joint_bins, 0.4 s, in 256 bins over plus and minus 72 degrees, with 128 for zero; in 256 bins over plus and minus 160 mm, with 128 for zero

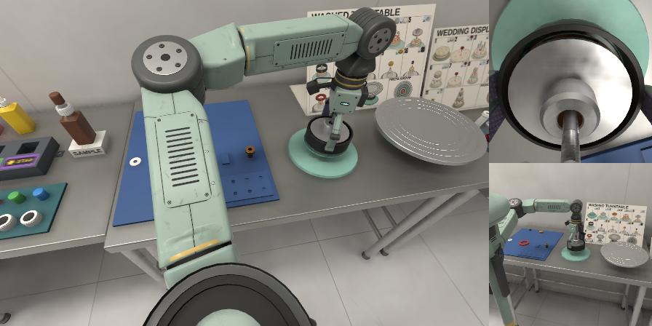R joints -13 110 87 96 70 91 -150, 636 -314 74, 0 0 -100, -92 40 0, 116. Torso joints 560. Base. Head -10 50. Camera 232 -13 485, 63 -11 -77, -17 -99 0

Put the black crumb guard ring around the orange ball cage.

128 127 129 129 129 127 128 227 128 128 128 128 128 128
